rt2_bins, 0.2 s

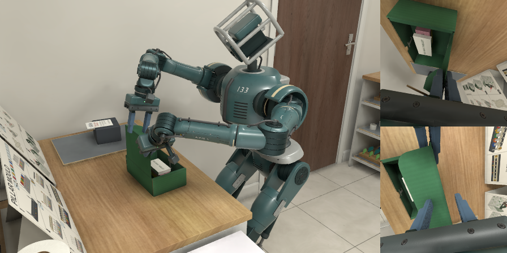R 531 -3 212, 26 1 -97, 97 3 26, 46. L 534 82 159, 0 -70 -72, 100 0 0, 6. Base. Camera 961 1083 709, -47 -79 -39, -86 51 -1

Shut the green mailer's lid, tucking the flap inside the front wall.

0 128 128 128 128 128 128 147 128 130 130 128 128 128 199 128 128 128
